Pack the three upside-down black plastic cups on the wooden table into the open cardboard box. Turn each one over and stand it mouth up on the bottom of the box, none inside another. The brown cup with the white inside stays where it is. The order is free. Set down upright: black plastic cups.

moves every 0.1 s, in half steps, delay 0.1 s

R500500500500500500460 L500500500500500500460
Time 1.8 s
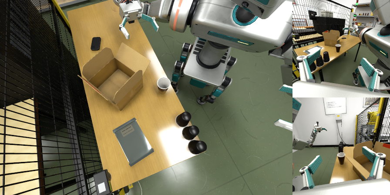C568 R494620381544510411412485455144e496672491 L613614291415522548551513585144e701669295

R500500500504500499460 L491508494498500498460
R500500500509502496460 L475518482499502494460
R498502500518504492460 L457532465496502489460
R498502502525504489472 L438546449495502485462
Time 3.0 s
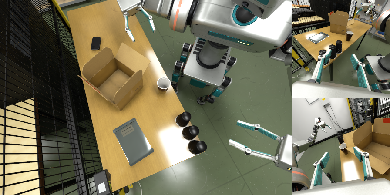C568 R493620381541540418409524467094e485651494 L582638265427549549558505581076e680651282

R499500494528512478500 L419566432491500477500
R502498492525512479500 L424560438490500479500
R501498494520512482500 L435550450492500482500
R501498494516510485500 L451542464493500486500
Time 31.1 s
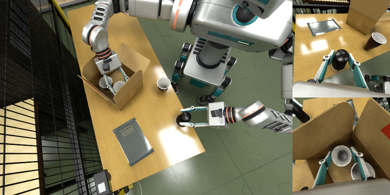C568 R464656327524587457412500452068e450619437 L543661290425565512515500599052e668656284

hold
hold
hold
R500500500500500500512
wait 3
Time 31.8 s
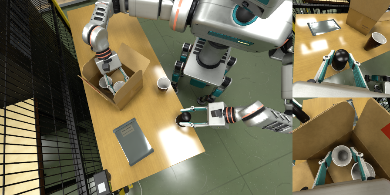C568 R464656327524587457412500452080e450619437 L543661290425565512515500599052e668656284

hold
hold
R500494500 L500490500
R500482500 L500472500
R500468500 L498456500506496499500
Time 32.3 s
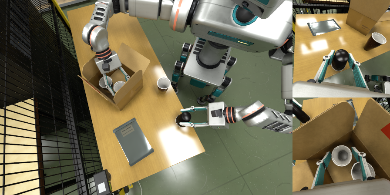C568 R464655327524587457412500452080e450619437 L543660290425565512515500599052e668656284

R500456502 L492446500515490497500
R495446503500502498500 L488456499526484494500
R488432506501506496500 L484468498534480493500
R478428514501512494500 L484484498539478492500
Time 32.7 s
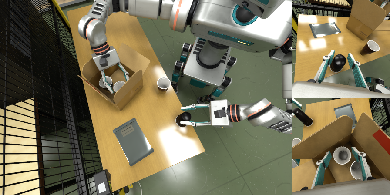C568 R463646327524587457412501453080e450616435 L541652290426565514507486599052e663650282

R464432525500522490500 L482490498541476493500
R454444531502528484500 L482492500541476491500
R454456531500532482500 L484492500541476491500
R466464523501532480500e502506517 L485492501539478490500
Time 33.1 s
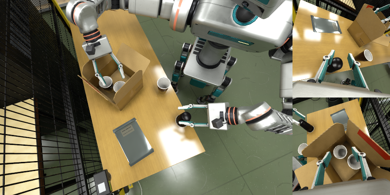C568 R457636331524585454407507465080e451614437 L538650290426565519494465593052e659651283

R480468518501532480500 L486492499539478490500
R491468510501532480500 L485490501539478490500
R503466503501530480500 L486488499541478491500e473510510
R517462496501530480500 L488486499541478491500
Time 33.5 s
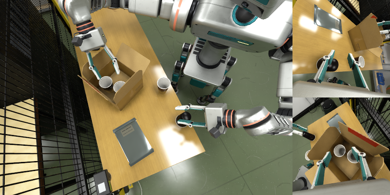C568 R454629334525582449403521486080e451615441 L536648290427563526477442578052e654652284

R529462490501528478500 L488488499541478491500
R538462484499528475500 L488486499541478489500
R548460480499528475500 L488484499541478489500
R555458476498528475500 L490482500539478490500
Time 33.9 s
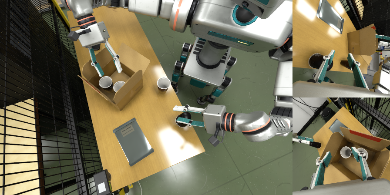C568 R460622332527578444406534503080e451613440 L533646290427560532464426557052e650653286

R561460475498528475500 L489484502539478490500
R564462471498528473500e499498485 L490484500541478489500
R566464470498528473500e498498481 L490484500541480489500
R569466468498526473500 L490482500541480489500
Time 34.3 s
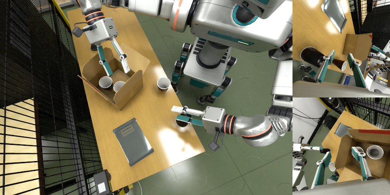C568 R469616328528574439413547517080e451612439 L532643290426557537454418535052e647653287

R571468469498526473500 L492482500541480489500
R571470469498526473514 L494482501541480489500
R568476470500526473500 L492484500541480489500
R568482472500524471500 L492486500541480489500
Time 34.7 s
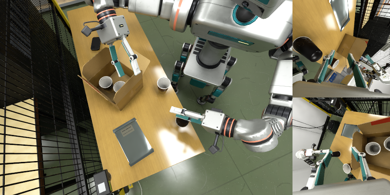C568 R483610321530569434427561531093e451611435 L530639290425551542445416504052e643654288

R567486474500524471500e498500481 L492486500541480489500e483518512
R563494475498524471500e498504483 L494486501541480489500e482520514
R561500477500524471500e497508485 L494486501541480489500
R558506478500524471500 L494486501541480489500
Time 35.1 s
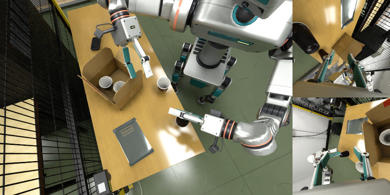C568 R493609317531564430442571540094e451611432 L529637290423546545441422479052e641656290

R557510482500524471500 L494488501541482489500
R555520482501524469500 L494490501541482489500
R553526483501524469500 L496492499541482489500
R549528484502522472500 L496492499541482489500
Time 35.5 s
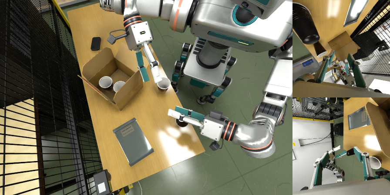C568 R503611314531559426462579548094e451611430 L528635290421539547440435454052e639659292

R544530485502520474500 L496492501542482487500
R537530482501516478500 L496492501541482489500
R527528480501512486500 L498496500540482489500
R519520482500506492500 L498498498537484490500
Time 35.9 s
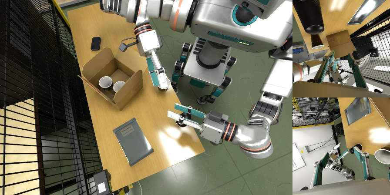C568 R511617311530555422482583552094e450613427 L527634290418532547443456430052e637664295

L498496500531488491500
R503504497 L498498502522492495500
hold
hold
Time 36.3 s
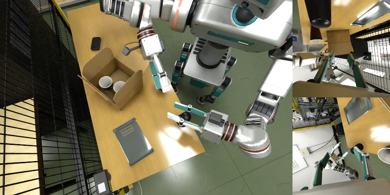C568 R513618309530555422484584552094e450613426 L527633290416529547446470422052e636667297

hold
L500500500
hold
L500502500496502499524
L502502500487504501500
L504502501477508503500
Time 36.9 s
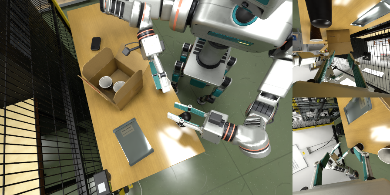C568 R513618309530555422483584552094e450613426 L527634290417529547445469422052e637666297

L506504499468510505500
L506504499462512506500e507476485
Re498508498 L508504502459514507500
L508502502457516507500
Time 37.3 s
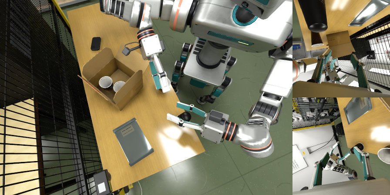C568 R513618309530555422483584552094e450613426 L528634290418535546443455431076e638663295

L508502500455516506500
L509502498456516504500
L509498498456516504500
L509500498458516505500
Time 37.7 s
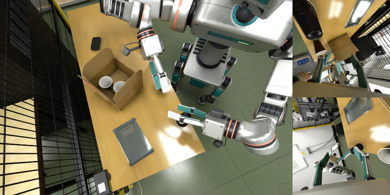C568 R513618309530555422483584552094e450614426 L529635290421545543439436454076e641657290

L509500498457518507500
L509502498457518507500
L509500498458518505500
L509500498458516505500
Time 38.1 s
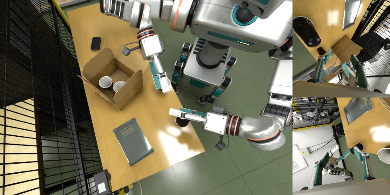C568 R513618309530555422483584552094e450614426 L531635289424553538438424480076e643652288

L509500498458516505500
L511502496458518505500
L511502498458518505500
L513502497458518505500e514484491
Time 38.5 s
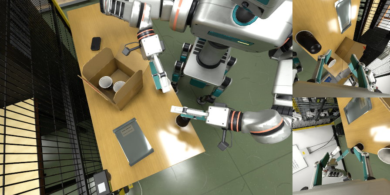C568 R513618309530555422483584552094e450614426 L533635289426559531439421506076e646647285

L513504499458518505500
L513504499458518505500
L513506499458520505500
L515506497458520505500
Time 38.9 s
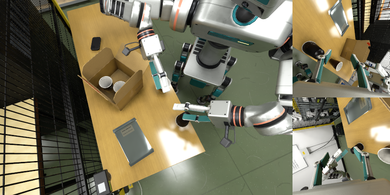C568 R513618309530555422483584552094e450614426 L535635289427564524443423530076e648646284

L515506497458520505500
L515508497458518505500
L516510500458520505500
L518512500458520505500
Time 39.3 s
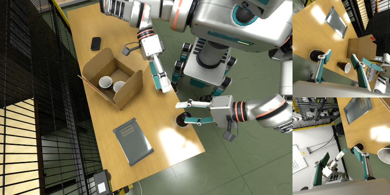C568 R513618309530555422483584552094e450614426 L537637288427567516450433555076e652643282

L520514501458520503500
L522516501458520503500
L522516501458520503500
L524520501460520503500
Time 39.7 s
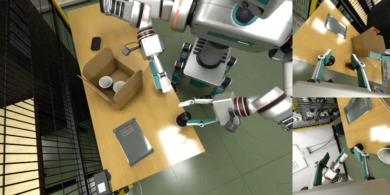C568 R513618309530555422483584552094e450614426 L541639288427568507460449576076e658642281

L526524504460522503500
L528528504460522503500
L530530505458522503500
L533534508461522501500
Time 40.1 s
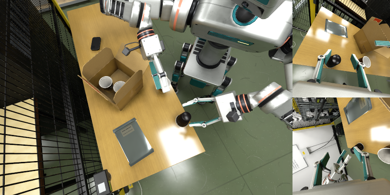C568 R513618309530555422483584552094e450614426 L546644289426567498473473592076e667643280

L535538508463522502500
L533538508467520501500
L527534506473516500500
L519522506484510500500
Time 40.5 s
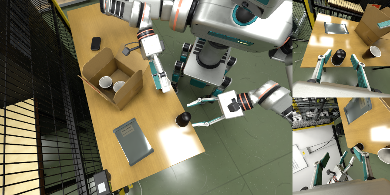C568 R513618309530555422483584552094e450614426 L552650290425565493486495599076e675646280

L509512504492506500500
L504504501
L500502500
hold
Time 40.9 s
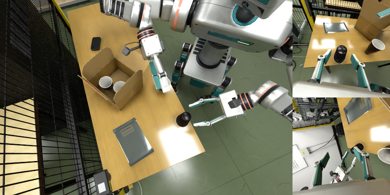C568 R513618309530555422483584552094e450614426 L553652291424565492489500599076e677646281

hold
L484512498
L470526497
L458538497
L456538494
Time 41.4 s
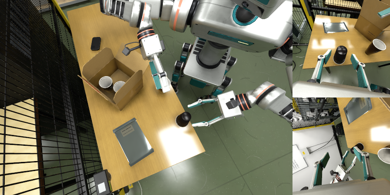C568 R513618309530555422483584552094e450614426 L551654291424565492489500599076e676647281

L462530495
L470524497
L482516498
L490508500
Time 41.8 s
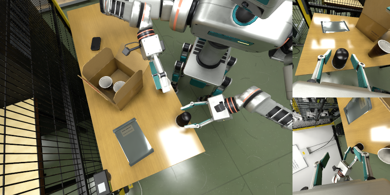C568 R513618309530555422483584552094e450614426 L544660290424565492489500599076e670650282

L496504499
hold
hold
L500500500500498500475
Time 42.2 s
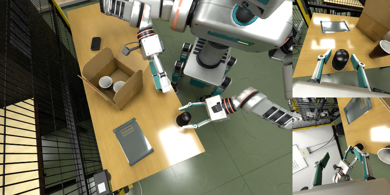C568 R513618309530555422483584552094e450614426 L543661290424565492489500599076e669651282

hold
hold
hold
hold
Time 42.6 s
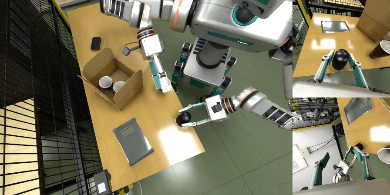C568 R513618309530555422483584552094e450614426 L543661290424565491488500599052e669651282

hold
L500488500500500500497
L500474500502500500496
L498458500506498499515e484482496
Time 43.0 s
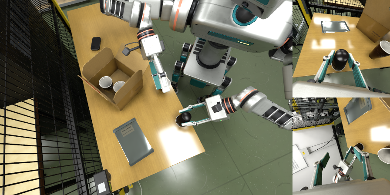C568 R513618309530555422483584552094e450614426 L543659290424565491488500599050e669650282

L494452499513494499500
L492458500517492498500
L492470500521490499486
L492480500519490498500
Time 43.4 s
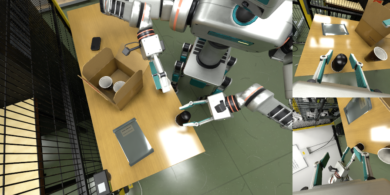C568 R513618309530555422483584552094e450614426 L542652290425566494485492599066e666648281

L494488499515492499500
L496494501508496500500
L498498500504498499500
hold
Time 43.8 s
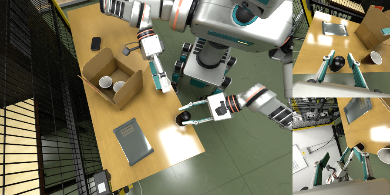C568 R513618309530555422483584552094e450614426 L541650290426567496481484597051e663646281

hold
hold
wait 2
L506506501489506502525
L509516504479510501500
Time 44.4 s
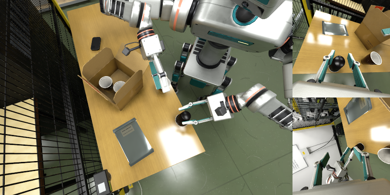C568 R513618309530555422483584552094e450614426 L541651290426567496481485597051e663646281

L513534505473514502500
L509546504477512503500
L506550501485508501500
L504542501
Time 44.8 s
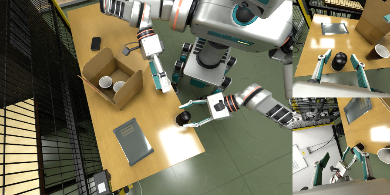C568 R513618309530555422483583553094e450614426 L543658290424565492488499599076e668650282

L500528500
L500516500
L500506500
hold
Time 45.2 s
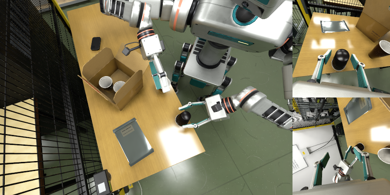C568 R513618309530555422483584552094e450614426 L543661290424565492489500599076e669652282

L500500500500500500475
hold
hold
L500500500
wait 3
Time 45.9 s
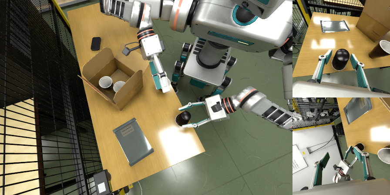C568 R513618309530555422483584552094e450614426 L543661290424565492489500599062e669652282

hold
hold
hold
L500488500
L500476500
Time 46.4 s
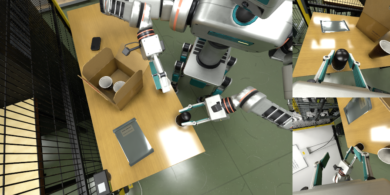C568 R513618309530555422483584552094e450614426 L543661290425565492489500599051e669652282

L498460500504498501500
L496456501508496500500
L494462501513494499500
L494474501511494498500
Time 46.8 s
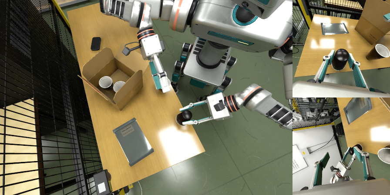C568 R513618309530555422483584552094e450614426 L542654290425565493487496599051e666648281

L496486499508496500500
hold
hold
L500500500
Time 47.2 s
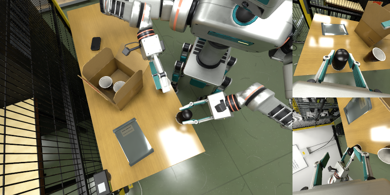C568 R513618309530555422483584552094e450614426 L542652290425566494485492599051e665647281

hold
L500498500
L496494499506496499500
L492488500516492500500
L488482499527486498500
L484478500535482498500
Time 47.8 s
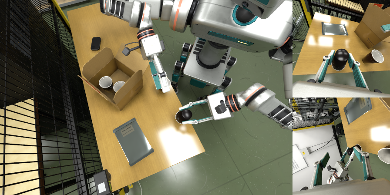C568 R513618309530555422483584552094e450614426 L541651290425566495482487597051e664647281

L482478498540480497500
L482480500542478497500
L482482498542478497500
L482482500542478497500
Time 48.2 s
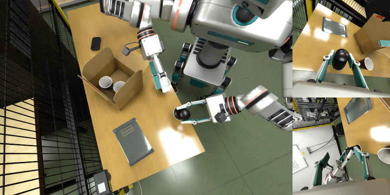C568 R513618309530555422483584552094e450614426 L538647290427568502470464589051e659646282

L482484498542480497500
L482484498542480497500
L484486498542478497500
L484486500542478497500
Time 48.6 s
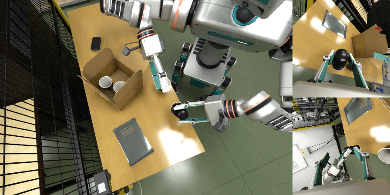C568 R513618309530555422483583552094e450614426 L534644290427567512458442569051e653647283

L484486500542478497500
L484486498542480497500
L486486499542480497500
L486486499542480497500
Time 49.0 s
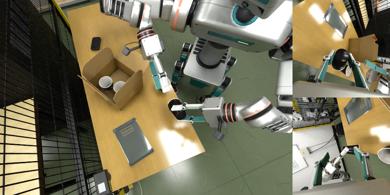C568 R513618309530555422483584552094e450614426 L532642290426565518450429549051e649648284

L487486501542480497500e475516513
L490486500542480495500
L492488500542480495500
L492488498542480495500
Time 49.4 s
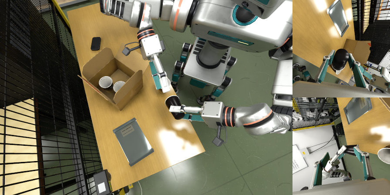C568 R513618309530555422483584552094e450614426 L530639290425561526444421523051e645650286

L494490501542482495500
L496490501544482496500
L498492502545484494500
L498492502545484494500
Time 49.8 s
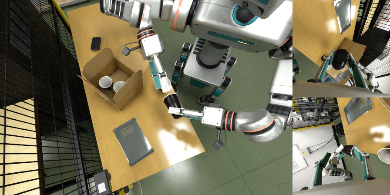C568 R513618309530555422483584552094e450614426 L529638290423555533440420495051e643653288

L496490501543484493500
L498492502543484493500
L498492500545484494500
L498494500545484494500
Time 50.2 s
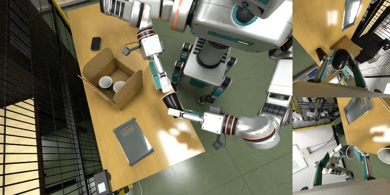C568 R513618309530555422483584552094e450614426 L529636290422548540439429465051e640657290

L496494499545486494500e483526519
L496494501545486494500
L496494499545486494500
L496496499543484491500
